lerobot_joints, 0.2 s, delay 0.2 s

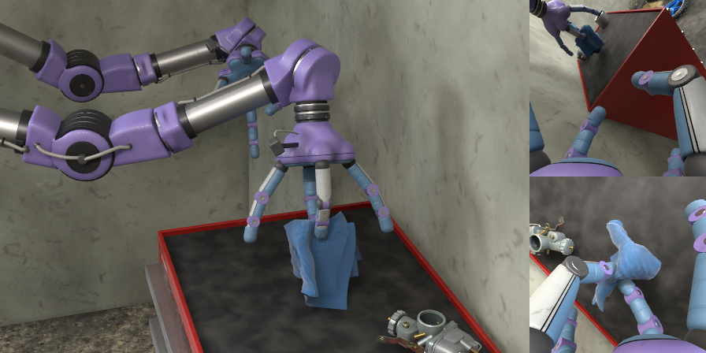R joints 68 3 45 28 -140 -51, 779 -417 135, 1 -44 -90, -3 90 -44, 1, tips 0 -12 176, 116 0 177, 0 9 173, -116 0 177. L joints 49 9 54 127 -127 52, 720 104 128, -5 -96 -28, -99 7 -7, 60, tips 0 40 179, 146 0 157, 0 -40 179, -146 0 158. Camera 534 -1660 905, 11 88 -47, 99 -12 0
{"right_j1.pos": 68.0, "right_j2.pos": 3.4, "right_j3.pos": 45.3, "right_j4.pos": 27.6, "right_j5.pos": -140.0, "right_j6.pos": -50.7, "right_grip.pos": 0, "right_thumb_x.pos": 0.0, "right_thumb_y.pos": -11.8, "right_thumb_z.pos": 175.8, "right_index_x.pos": 116.3, "right_index_y.pos": -0.2, "right_index_z.pos": 176.6, "right_middle_x.pos": 0.2, "right_middle_y.pos": 8.8, "right_middle_z.pos": 173.3, "right_ring_x.pos": -115.7, "right_ring_y.pos": 0.0, "right_ring_z.pos": 176.9, "left_j1.pos": 49.4, "left_j2.pos": 9.2, "left_j3.pos": 53.8, "left_j4.pos": 127.2, "left_j5.pos": -127.3, "left_j6.pos": 51.7, "left_grip.pos": 30, "left_thumb_x.pos": 0.0, "left_thumb_y.pos": 39.7, "left_thumb_z.pos": 179.0, "left_index_x.pos": 145.6, "left_index_y.pos": 0.0, "left_index_z.pos": 157.4, "left_middle_x.pos": 0.2, "left_middle_y.pos": -39.5, "left_middle_z.pos": 178.6, "left_ring_x.pos": -145.9, "left_ring_y.pos": 0.0, "left_ring_z.pos": 157.6}

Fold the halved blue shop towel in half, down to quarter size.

{"right_j1.pos": 63.6, "right_j2.pos": -2.6, "right_j3.pos": 47.3, "right_j4.pos": 14.3, "right_j5.pos": -136.3, "right_j6.pos": -50.6, "right_grip.pos": 0, "right_thumb_x.pos": 0.0, "right_thumb_y.pos": -5.8, "right_thumb_z.pos": 172.3, "right_index_x.pos": 116.0, "right_index_y.pos": -0.2, "right_index_z.pos": 176.7, "right_middle_x.pos": 0.2, "right_middle_y.pos": 2.0, "right_middle_z.pos": 169.2, "right_ring_x.pos": -115.7, "right_ring_y.pos": 0.0, "right_ring_z.pos": 176.3, "left_j1.pos": 49.4, "left_j2.pos": 9.2, "left_j3.pos": 53.8, "left_j4.pos": 127.2, "left_j5.pos": -127.3, "left_j6.pos": 51.7, "left_grip.pos": 31, "left_thumb_x.pos": 0.0, "left_thumb_y.pos": 39.7, "left_thumb_z.pos": 179.0, "left_index_x.pos": 145.7, "left_index_y.pos": 0.0, "left_index_z.pos": 157.3, "left_middle_x.pos": 0.2, "left_middle_y.pos": -39.6, "left_middle_z.pos": 178.6, "left_ring_x.pos": -146.2, "left_ring_y.pos": 0.0, "left_ring_z.pos": 157.8}
